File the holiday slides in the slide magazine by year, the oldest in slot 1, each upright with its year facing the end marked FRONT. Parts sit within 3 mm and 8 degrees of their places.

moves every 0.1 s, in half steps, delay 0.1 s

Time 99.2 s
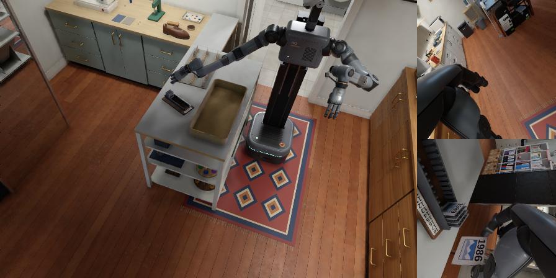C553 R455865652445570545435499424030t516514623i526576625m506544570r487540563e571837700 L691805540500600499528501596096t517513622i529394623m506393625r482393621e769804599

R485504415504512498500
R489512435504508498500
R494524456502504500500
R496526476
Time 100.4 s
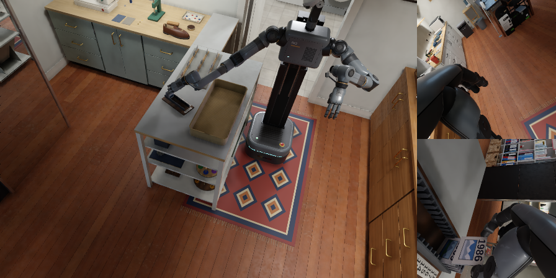C553 R452873634450570550429499430030t516514623i526576625m506544570r487540563e567831676 L691805540500600499528501596096t517513622i529394623m506393625r482393621e769804599

R500524500
R500518498
R500512498498500500500
R500508498496500502500
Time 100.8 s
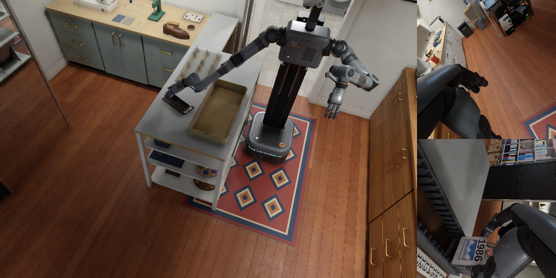C553 R452877634450570550429499430030t516514623i526576625m506544570r487540563e567832674 L691805540500600499528501596096t517513622i529394623m506393625r482393621e769804599

R500508502493500507500
R503508506489500509500
R505512508489498509500
R505516508491498507500
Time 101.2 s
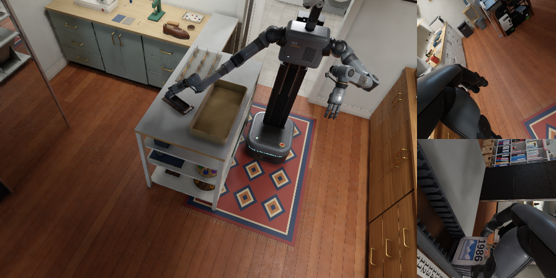C553 R452879634446571546429491430030t516514623i526576625m506544570r487540563e568834677 L691805540500600499528501596096t517513622i529394623m506393625r482393621e769804599

R504520504493500507500
R502522502
R500520502498500502500
R500514500
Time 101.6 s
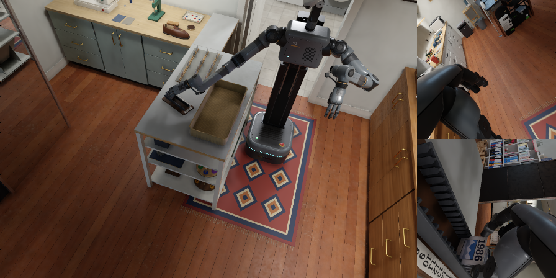C553 R453882635443571542430485430030t516514623i526576625m506544570r487540563e570836680 L691805540500600499528501596096t517513622i529394623m506393625r482393621e769804599

hold
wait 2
Rt501503500r500500499
Rt500501500i500499500r500500499
Rt500499500i500501500r500500501
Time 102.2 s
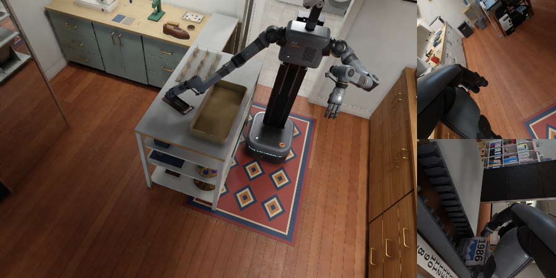C553 R453883635443571542430485430030t516514623i526577626m506544570r487540562e570836679 L691805540500600499528501596096t517513622i529394623m506393625r482393621e769804599

Rt500499500i500502500r500500501
Rt500498500i500502500
Rt500497500i500502500
Rt500496500i500504500
Rt500499500m500500502r500500502
Rm500500504
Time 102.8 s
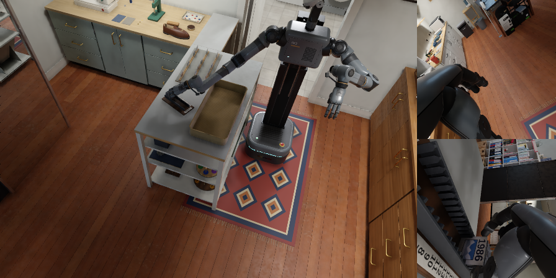C553 R453883635443571542430485430035t516511623i527580626m506544570r487540563e570836679 L691805540500600499528501596096t517513622i529394623m506393625r482393621e769804599

Rt501501500r500500503
R500500500i500500499m500500503
R502484502
R507466507
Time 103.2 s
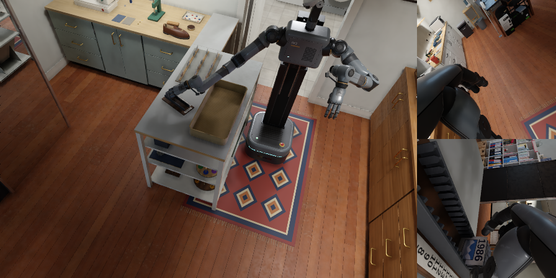C553 R453883635443571542430485430035t517511623i527582625m506544574r487540566e570836679 L691805540500600499528501596096t517513622i529394623m506393625r482393621e769804599

R520448520
R536438537
R551440551500500498500
R563450562500496496500
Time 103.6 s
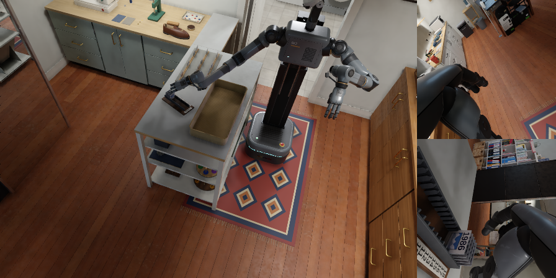C553 R457873639443571542430485430035t517511623i527582625m506544575r487540567e572839690 L691805540500600499528501596096t517513622i529394623m506393625r482393621e769804599

R568466571497488492500
R572480577495480486500
R576492579495478486500
R578498578497480488500
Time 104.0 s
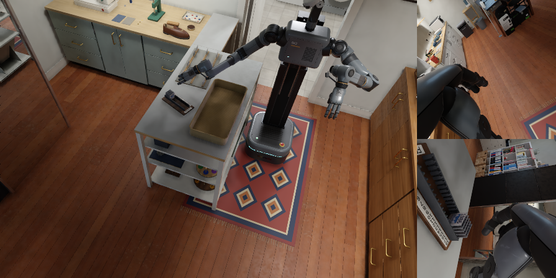C553 R471865654443575535436487425035t517511623i527582625m506544575r487540567e581842712 L691805540500600499528501596096t517513622i529394623m506393625r482393621e769804599

R579502580497480488500
R577502581495482486500
R577502581495482486500e563442604
R577504581495482488500
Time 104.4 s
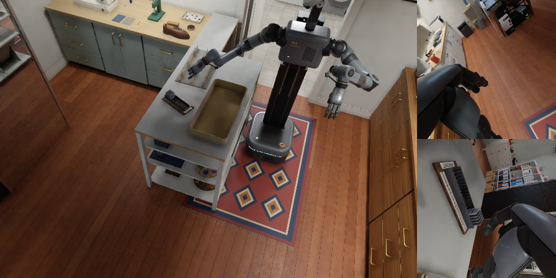C553 R488864670445580524447489416035t517511623i527582625m506544575r487540567e595837736 L691805540500600499528501596096t517513622i529394623m506393625r482393621e769804599

R574512579495480486500
R572524575495480486500e571444563
R567542567497488490500e587494525
R560558560498496496500e596530492
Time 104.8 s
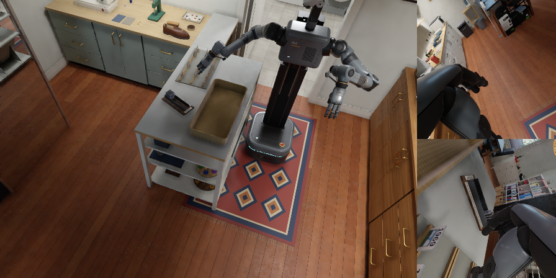C553 R505866686450585514459490409035t517511623i527582625m506544575r487540567e610824753 L691805541500600499528501596096t517513622i529394623m506393625r482393621e769804599

R545560544e576534480
R529550527e550528479
R513530513e523516486
Re506504495
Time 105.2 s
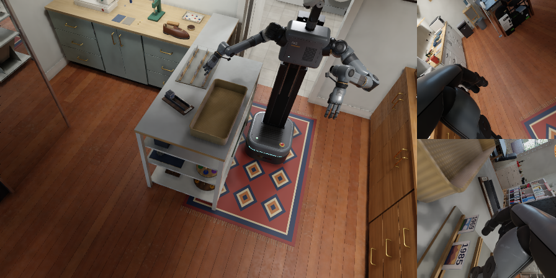C553 R515877696450586512461490409035t517511623i527582625m506544575r487540567e626830750 L691805540500600499528501596096t517513622i529394623m506393625r482393621e769804599

hold
hold
R498514502502500500500
R498528502
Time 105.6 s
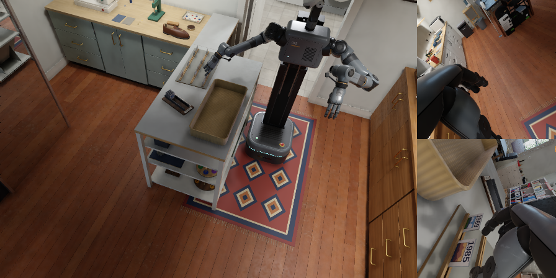C553 R515879696451586512460490409035t517511623i527582625m506544575r487540567e627831750 L691805540500600499528501596096t517513622i529394623m506393625r482393621e769804599

R498532502
R500528500
R500516500
hold
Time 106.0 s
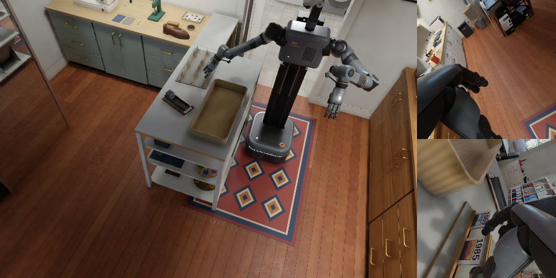C553 R515884697451586512461491409035t517511623i527582625m506544575r487540567e627832748 L691805540500600499528501596096t517513622i529394623m506393625r482393621e769804599

hold
Rt500503500i500497500
Rt500505500i500495500
R500504500
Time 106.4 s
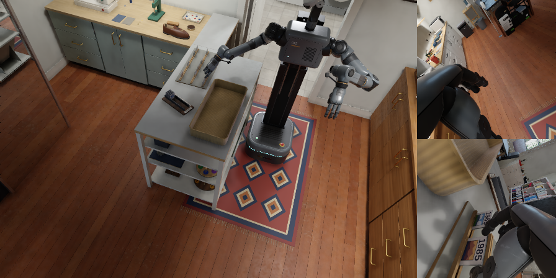C553 R515884697451586513460491409034t517512623i527581625m506544575r487540567e627832748 L691805540500600499528501596096t517513622i529394623m506393625r482393621e769804599

Rt500504500i500496500
Rt500500501i500499500
Rt500502500i500497500m500500498r500500498
R500500500t500503500m500500497r500500497
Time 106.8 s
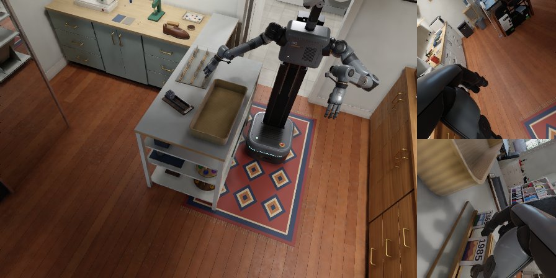C553 R515885697451586513460491409030t517514624i526578625m506544575r487540567e627833748 L691805540500600499528501596096t517513622i529394623m506393625r482393621e769804599

R498486502
R496468502i500497500m500500497r500500498
R488454501
R478446500r500501499
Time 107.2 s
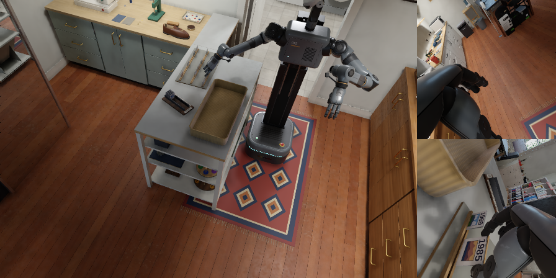C553 R514880697451586513460491409030t517515624i526577625m506544571r487540563e626831749 L691805540500600499528501596096t517513622i529394623m506393625r482393621e769804599

R459442488502502500500e454496503
R441444472502506498500
R432462449504510498500
R430484427504514498500
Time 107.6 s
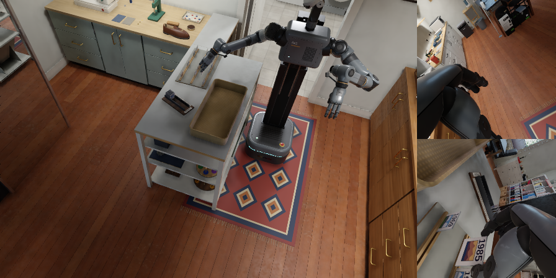C553 R504867693452586515458492410030t516515624i526577625m506544570r487541563e617830750 L691805541500600499528501596096t517513622i529394623m506393625r482393621e769804599

R431498417504516500500
R431500415506516499500
R433500416506514497500
R433498416504514498500
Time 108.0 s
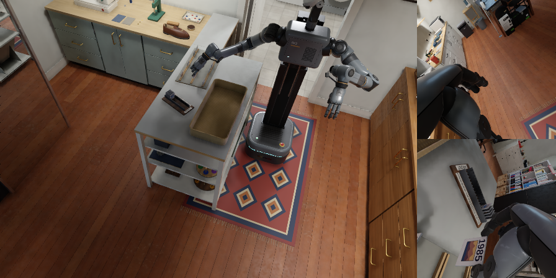C553 R490866676456587523448496415030t516515624i526577625m506544570r487541563e598838736 L691805540500600499528501596096t517513622i529394623m506393625r482393621e769804599

R433500416504516500500
R433500414506516499500
R433502414506514499500
R433500414504514500500
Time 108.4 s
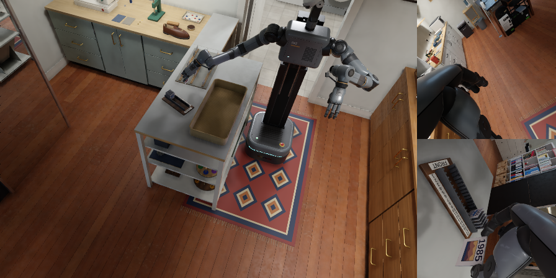C553 R475865658461587531438500421030t516515624i526577625m506544570r487541563e580839718 L691805540500600499528501596096t517513622i529394623m506393625r482393621e769804599

R433500414504514498500
R433502416504514498500
R438506424504512500500
R449510435504512500500t502504500
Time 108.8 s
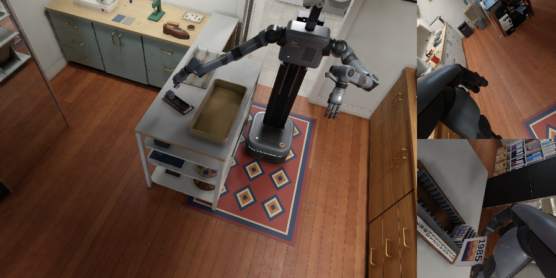C553 R461865641466586538430504429029t516515624i526577625m506544570r487541563e567833694 L691805540500600499528501596096t517513622i529394623m506393625r482393621e769804599

R463520454
R477530470
R491526487
hold
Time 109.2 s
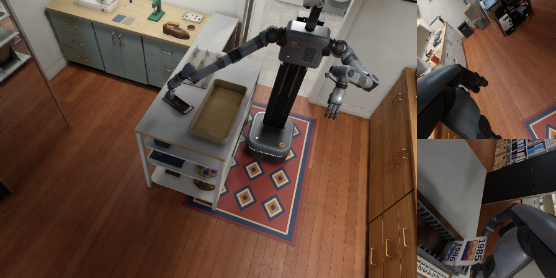C553 R453869633469586540427505432029t518515624i526578625m506544570r487541563e562825677 L691805540500600499528501596096t517513622i529394623m506393625r482393621e769804599

Rt500503500i500496500
hold
R500506498
R500516500500500502500
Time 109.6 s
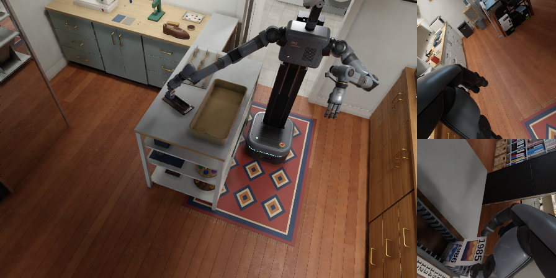C553 R453869633468586540427505432029t518515624i526577625m506544570r487541563e562825676 L691805540500600499528501596096t517513622i529394623m506393625r482393621e769804599

R502528504500498504500
R503534506
R502530502
R500524500
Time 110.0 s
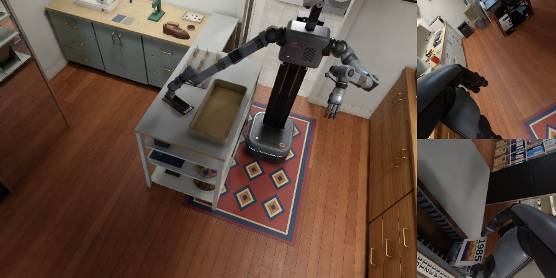C553 R454874633466585540427504431029t517514624i526577625m506544570r487541563e563827676 L691805540500600499528501596096t517513622i529394623m506393625r482393621e769804599

R500518498
R500512498498500502500
R500508498496500502500
R500506502493500507500
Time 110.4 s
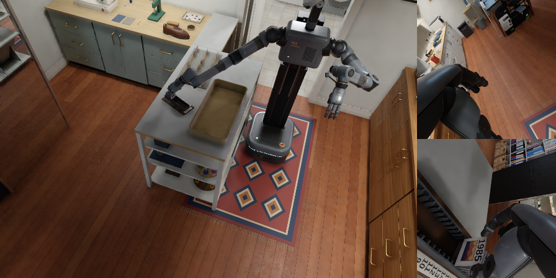C553 R454878633466585539427502431029t517514624i526577625m506544570r487541563e563827675 L691805540500600499528501596096t517513622i529394623m506393625r482393621e769804599

R503508506489500509500
R505514510489500509500
R505516508491500507500
R504520504495500507500
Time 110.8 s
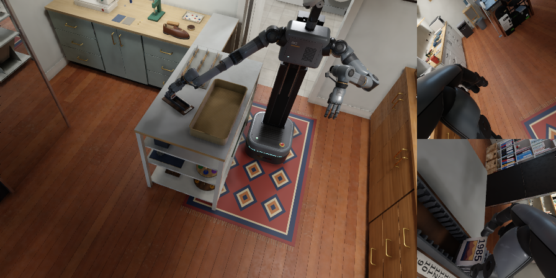C553 R454880634461586533428493431029t517514624i526577625m506544570r487541563e565831680 L691805540500600499528501596096t517513622i529394623m506393625r482393621e769804599

R502522502496500504500t499504499
R502520502
R500512502
R500508502
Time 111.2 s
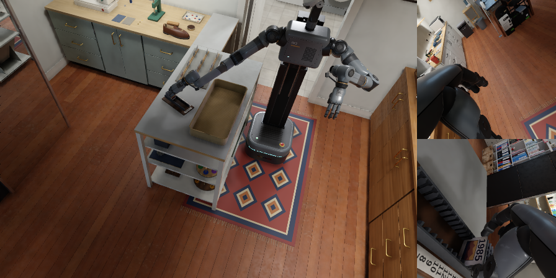C553 R455883634458586531428490431029t517515623i526577625m506544570r487541563e567833682 L691805540500600499528501596096t517513622i529394623m506393625r482393621e769804599

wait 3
Rt500501500i500498500
Rt501500500i500499500
Rt500499500i500501500
Rt500498500i500502500
Rt499497500i500502500
Rt500497500i500503500
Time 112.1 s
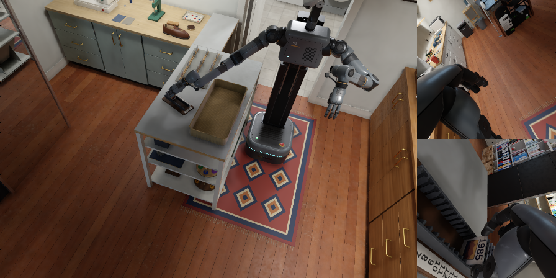C553 R455884634459586531428490432031t517514623i526579625m506544570r487541563e567833681 L691805540500600499528501596096t517513622i529394623m506393625r482393621e769804599

hold
Rm500500502r500500502
R500492500m500500503r500499503
R500474502m500500504r500499503
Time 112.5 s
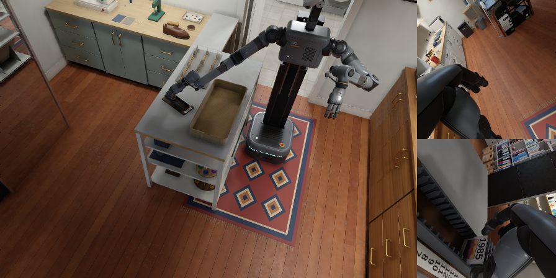C553 R455884634459586531428490432035t517512623i527582625m506544570r487541563e567833682 L691805540500600499528501596096t517513622i529394623m506393625r482393621e769804599

R505452512
R513432525i500499499r500500501
R520422540r500500501
R526418554
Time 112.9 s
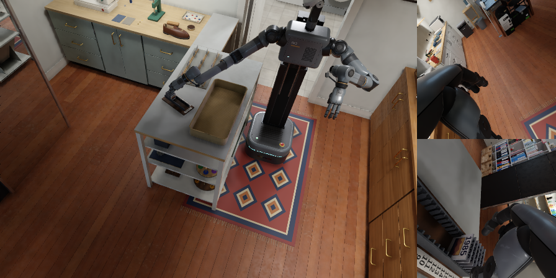C553 R456874637458585531428490432035t517511623i527582625m506544574r487540566e567834688 L691805540500600499528501596096t517513622i529394623m506393625r482393621e769804599

R531422567
R536432579500498500500
R543448588500492500500
R546464596502482502500
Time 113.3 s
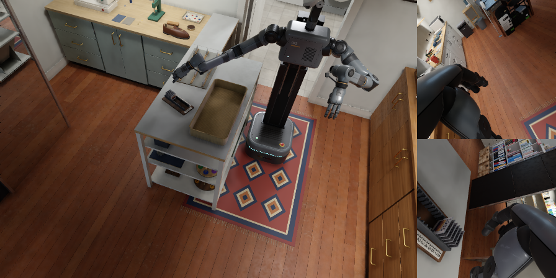C553 R462857650458585531429489431035t517511623i527581624m506544574r487540567e570834705 L691805540500600499528501596096t517513622i529394623m506393625r482393621e769804599

R548478600502478502500
R551490601502480502500
R551498603502482502500
R549502604502482502500
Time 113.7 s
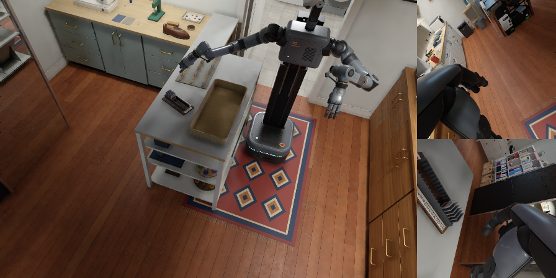C553 R473851671452584525439489421035t517511623i527581624m506544574r487540567e581834727 L691805541500600499528501596096t517513622i529394623m506393625r482393621e769804599

R549504604502482502500
R549504604502484502500
R549512604502482502500
R549526602502478504500e578472552
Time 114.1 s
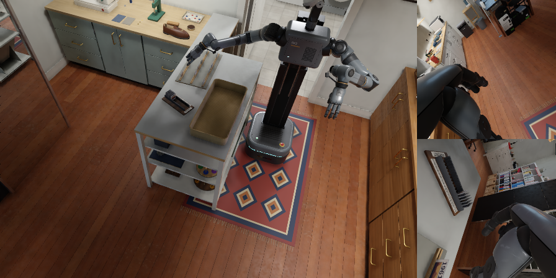C553 R483851692447582520450489414035t517511623i527581624m506544574r487540567e597829745 L691805540500600499528501596096t517513622i529394623m506393625r482393621e769804599

R546540596502482504500e575498526
R541556586e568524499
R536574573500498498500e555526490
R530590559
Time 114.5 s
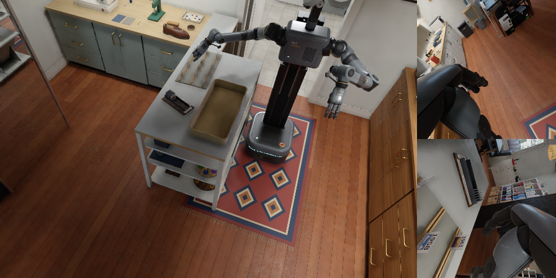C553 R493858713443581515461489408035t517511623i527581624m506544574r487540567e613828751 L691805541500600499528501596096t517513622i529394623m506393625r482393621e769804599

R523586546
R515570533
R508544517
R505522506
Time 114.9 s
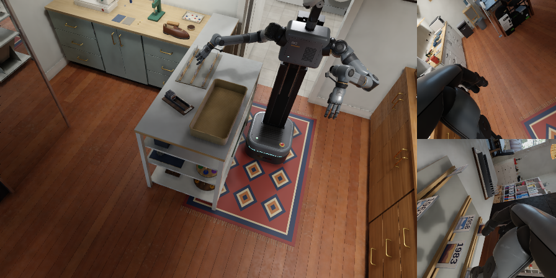C553 R498875723444581514461489408035t517511623i527581624m506544574r487540567e620831750 L691805540500600499528501596096t517513622i529394623m506393625r482393621e769804599

hold
R500502500
hold
hold
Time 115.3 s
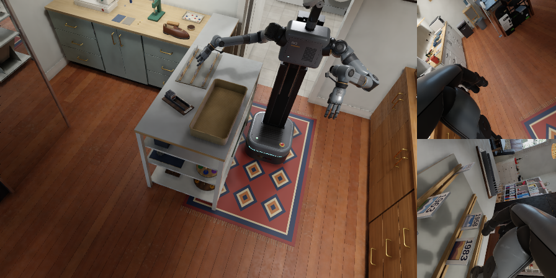C553 R499878724444581515461490408035t517511623i527581624m506544574r487540567e620831750 L691805540500600499528501596096t517513622i529394623m506393625r482393621e769804599

hold
R500516500
R502528500
R502534500
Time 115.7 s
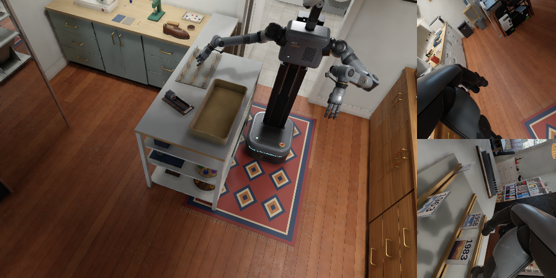C553 R498879724444581515461490408035t517511623i527581624m506544574r487540567e620831749 L691805540500600499528501596096t517513622i529394623m506393625r482393621e769804599

R500530500
R500520500
hold
hold
